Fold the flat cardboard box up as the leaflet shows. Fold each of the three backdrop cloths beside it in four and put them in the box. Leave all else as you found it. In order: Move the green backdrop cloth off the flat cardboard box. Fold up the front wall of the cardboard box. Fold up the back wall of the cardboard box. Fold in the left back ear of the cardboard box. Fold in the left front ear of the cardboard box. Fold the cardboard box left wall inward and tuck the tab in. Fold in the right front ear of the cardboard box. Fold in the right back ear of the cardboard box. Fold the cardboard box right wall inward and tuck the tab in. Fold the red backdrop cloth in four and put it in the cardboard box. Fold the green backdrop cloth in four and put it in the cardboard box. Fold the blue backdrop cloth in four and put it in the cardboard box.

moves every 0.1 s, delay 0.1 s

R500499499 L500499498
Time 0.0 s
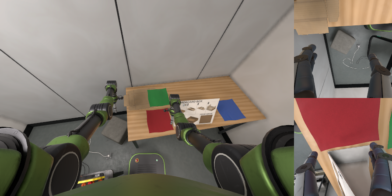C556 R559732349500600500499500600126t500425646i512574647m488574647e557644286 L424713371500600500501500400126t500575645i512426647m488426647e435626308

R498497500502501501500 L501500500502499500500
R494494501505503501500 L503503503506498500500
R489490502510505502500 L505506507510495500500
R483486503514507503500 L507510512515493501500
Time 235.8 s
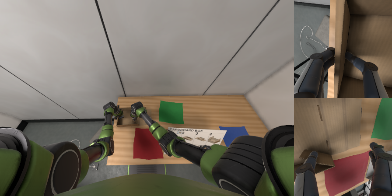C556 R487723341537593503592462507126t500425645i512573647m488574647e532648273 L426738347478598498597522508004t500511643i512491645m488491645e439652267

R523479527507499500500
R524482528509499500500
R525486529509498500500t500500501
R526491531508499500500
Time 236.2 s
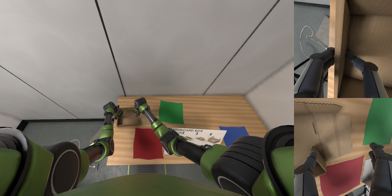C556 R494717351537592510592462505126t500425645i512573647m488574647e535648274 L426738347478598498597522508004t500511643i512491645m488491645e439652267

R526495532507499500500
R525497533506500500500
R524498534505500500500
R521498535
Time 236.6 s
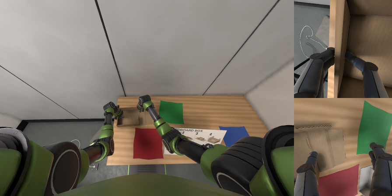C556 R502715361537591517593462503126t500425646i512573647m488574647e537647277 L426738347478598498597522508004t500511643i512491645m488491645e439652267

R518499537
R513500539
R509503539501500500500
R505512533
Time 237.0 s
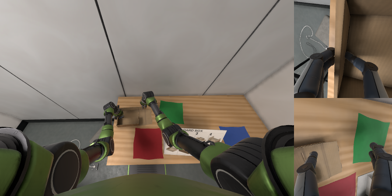C556 R507715372537591519593462502126t500425646i512573647m488574647e537644284 L426738347478598498597522508004t500511643i512491645m488491645e439652267

R502521523
R501525511
R500522501
R501515497
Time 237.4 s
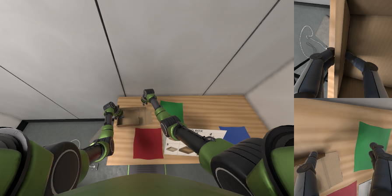C556 R508721381537591519592462502126t500425646i512573647m488574647e534637294 L426738347478598498597522508004t500511643i512491645m488491645e439652267

hold
hold
hold
hold
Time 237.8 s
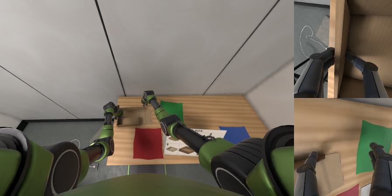C556 R508724380537591519593462502126t500425646i512573647m488574647e534637294 L426738347478598498597522508004t500511643i512491645m488491645e439652267

R501501495
R502502490
R501502482
R501502476
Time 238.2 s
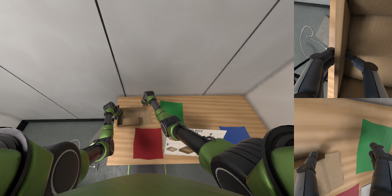C556 R508725377537591519593462502126t500425646i512573647m488574647e535639291 L426738347478598498597522508004t500511643i512491645m488491645e439652267

R499501473
R497500471t500500499
R492500472
R488500474
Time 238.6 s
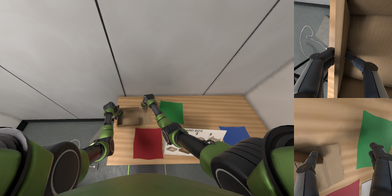C556 R507725369537591519593462502126t500426645i512573647m488574647e537645282 L426738347478598498597522508004t500511643i512491645m488491645e439652267

R483500477498500500500
R480500480496500500500t500499500
R476499485495500500500
R474499489494500500500
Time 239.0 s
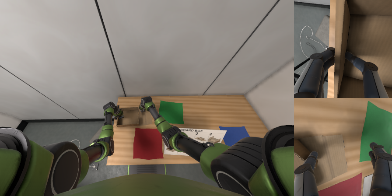C556 R501725362537591517593462503126t500425645i512573647m488574647e536646279 L426738347478598498597522508004t500511643i512491645m488491645e439652267

R472499493t500499500
R472500496
R471500499
R472499502
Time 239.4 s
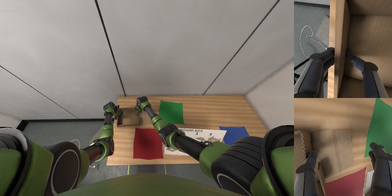C556 R493725361537592513592462504126t500425646i512573647m488574647e532644282 L426738347478598498597522508004t500511643i512491645m488491645e439652267

R472499507
R475499511
R479499513
R485499512
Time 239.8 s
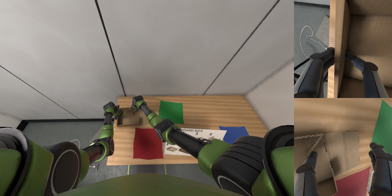C556 R484725363537592513592462505126t500425646i512573647m488574647e524637289 L426738347478598498597522508004t500511643i512491645m488491645e439652267

R491499508
hold
Rt500499499
R501500500500500500500
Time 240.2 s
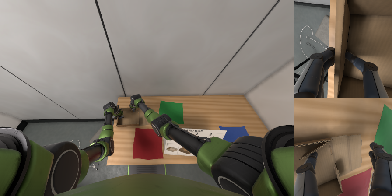C556 R482725366537592513592462505126t500425645i512573647m488574647e521633293 L426738347478598498597522508004t500511643i512491645m488491645e439652267

hold
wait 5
Rt500500501
hold
hold
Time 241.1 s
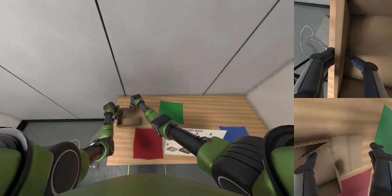C556 R482725366537592513592462505126t500424645i512573647m488574647e521633293 L426738347478598498597522508004t500511643i512491645m488491645e439652267

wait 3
Rt500501500
hold
hold
Rt500500499
hold
